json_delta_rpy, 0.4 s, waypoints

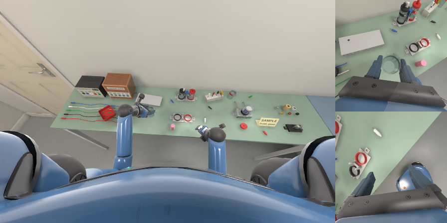R 357 -228 102, 35 -1 -94, -68 -69 -25, 94. L 502 126 165, 51 -41 -76, -63 -78 0, 47. Base. Camera 97 1 832, 51 1 -86, 2 -100 0

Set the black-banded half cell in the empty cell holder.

{"right": {"position": {"x": -0.1, "y": -0.1, "z": 0.2}}, "left": {"position": {"x": 9.4, "y": -160.9, "z": -28.5}, "rotation": {"roll": -0.2, "pitch": 0.1, "yaw": -25.4}, "grip": 0.39}}
